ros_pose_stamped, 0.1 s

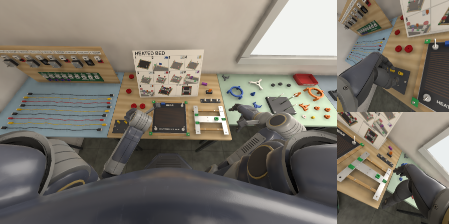R 323 -341 151, 0 0 -100, 100 0 0, 96, tips 15 -12 123, 21 106 124, 4 106 125, -13 107 122, -28 104 102. L 353 171 79, 0 0 -100, -73 -69 0, 14, tips 15 -26 124, 15 -67 125, 6 -43 75, -10 -40 66, -21 -39 60. Base. Head 0 63. Camera 95 0 684, 45 0 -89, 0 -100 0
right_pose: {position: {x: 0.3228, y: -0.3413, z: 0.1510}, orientation: {x: -0.707, y: -0.707, z: 0.001, w: 0.001}}
right_gripper: {position: 0.0960}
right_thumb: {thumb_x: 0.0149, thumb_y: -0.0120, thumb_z: 0.1231}
right_index: {index_x: 0.0211, index_y: 0.1056, index_z: 0.1242}
right_middle: {middle_x: 0.0039, middle_y: 0.1063, middle_z: 0.1253}
right_ring: {ring_x: -0.0125, ring_y: 0.1067, ring_z: 0.1216}
right_little: {little_x: -0.0281, little_y: 0.1044, little_z: 0.1022}
left_pose: {position: {x: 0.3529, y: 0.1708, z: 0.0791}, orientation: {x: 0.919, y: -0.395, z: 0.001, w: 0.002}}
left_gripper: {position: 0.0143}
left_thumb: {thumb_x: 0.0150, thumb_y: -0.0259, thumb_z: 0.1241}
left_index: {index_x: 0.0149, index_y: -0.0670, index_z: 0.1254}
left_middle: {middle_x: 0.0065, middle_y: -0.0435, middle_z: 0.0747}
left_ring: {ring_x: -0.0097, ring_y: -0.0403, ring_z: 0.0659}
left_little: {little_x: -0.0212, little_y: -0.0391, little_z: 0.0599}
base: {forward: 0.0000, left: 0.0000, turn_left: 0.000}
head: {pan: -0.001, tilt: 1.098}

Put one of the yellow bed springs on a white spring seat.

right_pose: {position: {x: 0.3227, y: -0.3413, z: 0.1511}, orientation: {x: -0.707, y: -0.707, z: 0.001, w: 0.001}}
left_pose: {position: {x: 0.3580, y: 0.1766, z: 0.0696}, orientation: {x: 0.920, y: -0.393, z: 0.002, w: 0.001}}
left_gripper: {position: 0.0142}
left_thumb: {thumb_x: 0.0151, thumb_y: -0.0259, thumb_z: 0.1241}
left_index: {index_x: 0.0147, index_y: -0.0671, index_z: 0.1250}
left_middle: {middle_x: 0.0064, middle_y: -0.0434, middle_z: 0.0747}
left_ring: {ring_x: -0.0093, ring_y: -0.0399, ring_z: 0.0660}
left_little: {little_x: -0.0210, little_y: -0.0390, little_z: 0.0602}
head: {pan: 0.000, tilt: 1.096}
